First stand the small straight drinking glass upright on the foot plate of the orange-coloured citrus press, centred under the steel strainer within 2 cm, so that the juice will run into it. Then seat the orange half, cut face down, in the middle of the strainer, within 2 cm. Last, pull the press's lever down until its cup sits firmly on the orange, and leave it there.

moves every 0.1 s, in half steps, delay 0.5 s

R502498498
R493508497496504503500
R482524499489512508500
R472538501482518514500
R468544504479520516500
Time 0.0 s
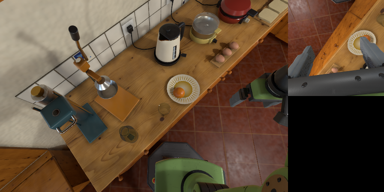C569 R578623287500600500400500505094e548557230

R460552504475524519500
R454562505472530524500
R448566504470532526500
R448566506470532526500
R447566508468532526500
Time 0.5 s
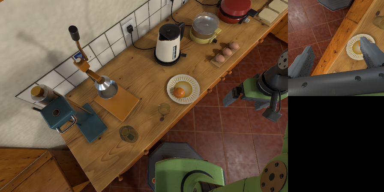C569 R574629288493599491401494515094e550559235

R445568510468532526500
R445566512468532526500
R446566514471534528500
R446566516471534528500
R446566518471532528500
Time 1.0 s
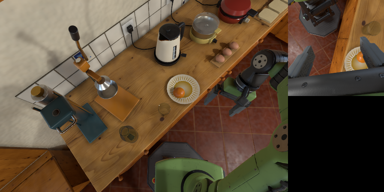C569 R559648290465588468414482547094e569571253

R447566522471532528500
R448568524471534528500
R448568526471534528500
R450568528471532528500
R452564527474530525500
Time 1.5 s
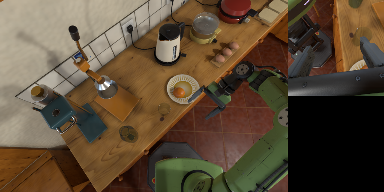C569 R546664294438568461434481573094e584588263

R456560527476530523500
R465548521481524520500
R476534515487518515500
R487518507493510507500
R494508501
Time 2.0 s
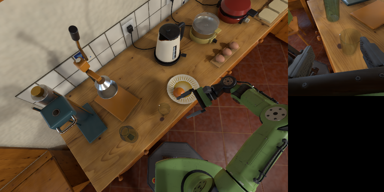C569 R533682302413538468462491592094e597620271

hold
hold
hold
hold
hold
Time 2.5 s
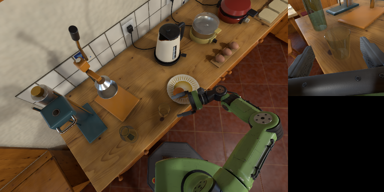C569 R526692306405522479478500598094e599641271

R499496496
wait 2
R499500496500502500492
R489508496500506500500
R475520495500510500500
R458528492500514500500
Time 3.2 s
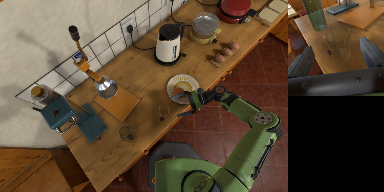C569 R526692306405523479478500598094e599641271

R448532492500516498500
R446528492500512498500
R448520492500508498500
R456512494
R467506496500502500500
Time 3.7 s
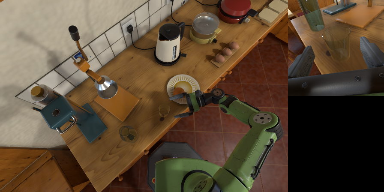C569 R520696305404522485485500599086e599642271

R481502497
hold
hold
R502498498500500500469
hold
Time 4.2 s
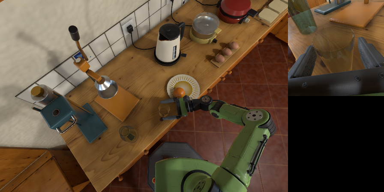C569 R509701304403523491491500600086e596644274

R500498498
hold
hold
hold
R500494498
R500482498
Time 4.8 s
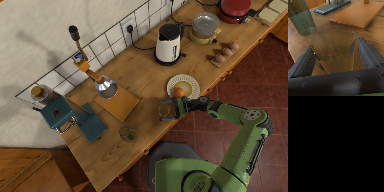C569 R507702304403523491491501600080e595644275

R502470498
R502464498
R502466498
R500480498
R500492498
hold
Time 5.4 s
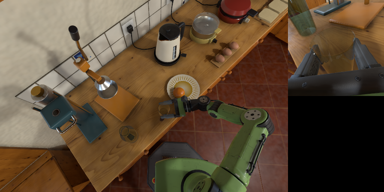C569 R507701304403523491491501600066e595643275

hold
R484496503502502500500
R463496509502504502500
R440496515500506502500
R425498522500508500500
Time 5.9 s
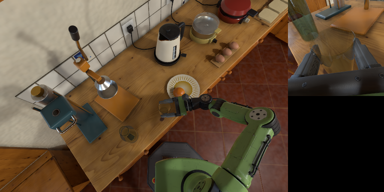C569 R507695304403523491491501600066e596639274

R413496527500510500500
R406496530500510500500
R402496531500512500500
R402496531500512498500
R404498532500512498500
R405498534502512500500
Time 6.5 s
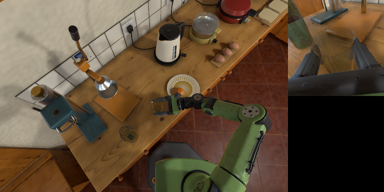C569 R495695307403523495495500600066e590641279

R407498534502514500500
R409498534500512500500
R412496531500512500500
R416496528500512500500
R423494525502510500500
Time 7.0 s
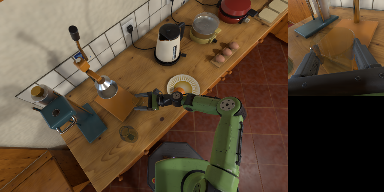C569 R469695316403523504504501600066e573645287

R433494521500508500500
R452502515500508500500
R473510509
R491514504
R500514500500500502524
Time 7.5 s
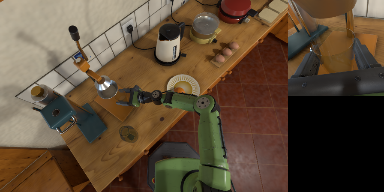C569 R442695326404523515516500599066e548650292

hold
hold
R502500498
hold
hold
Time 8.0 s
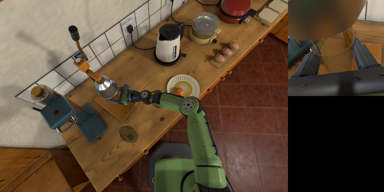C569 R433698329405524519519500598066e540654291

hold
hold
hold
hold
R504494499
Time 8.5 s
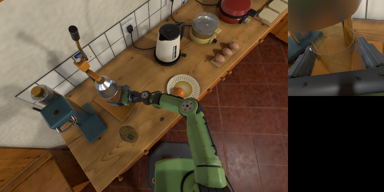C569 R433699329404523519519500598090e539655291

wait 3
R521492494
R543488490
R568484485
R584482480500502500500
R597480484500506498500
R603482487495512497500
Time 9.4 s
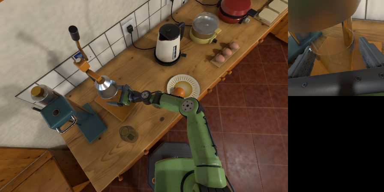C569 R433699329404523519519501598090e540655291

R609486494491524494500
R614492501488536490500
R617496506486544488500
R619498506484548489500
R621496506484548489500
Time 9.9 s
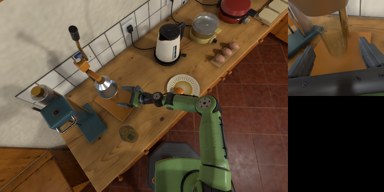C569 R451695326405524521522500598090e558649291

R623496503485548487500
R622496499485550487500
R624494497486550488500
R626494497486550488500
R627494492486550488500
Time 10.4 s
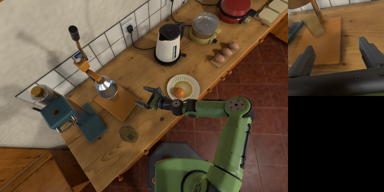C569 R485694326422536551557509582090e585636282

R619494492488546490500
R606496492488542490500
R582496493491532494500
R554494496495522495500
R530496496497512496500
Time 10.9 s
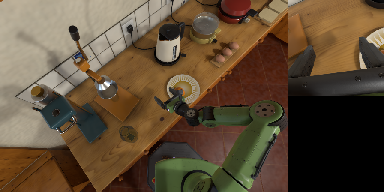C569 R514693326451550571585510552090e593623275

hold
hold
hold
hold
hold
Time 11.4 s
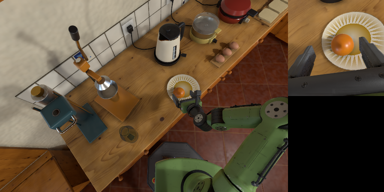C569 R539692324479560578598507521090e588604272

R498500498
R498502498
hold
hold
hold
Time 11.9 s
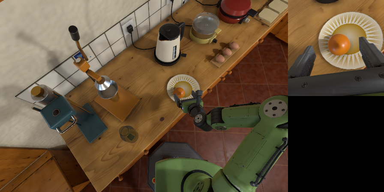C569 R540692324481560578598506519090e587603272

R498508511500500500495
R495520525
R493532538
R492538542e494548523
R493538536
R494536523
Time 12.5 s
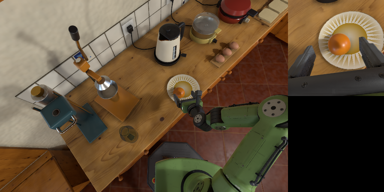C569 R539693325481560578598506519090e586604273

R496530513502500500500
R497524505
R500512500
hold
R502498498
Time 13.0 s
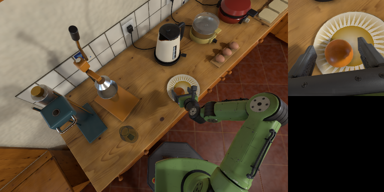C569 R537702335481560578598506519085e585613278

R500498498500500500460
R500498498500500500460
R500498498500500500460
hold
R500498498500500500460
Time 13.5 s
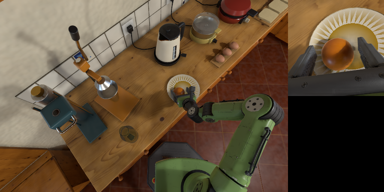C569 R537707336481560578598506519085e585620280

hold
R502494498
R502482500
R500468500
R500464498
R499468496
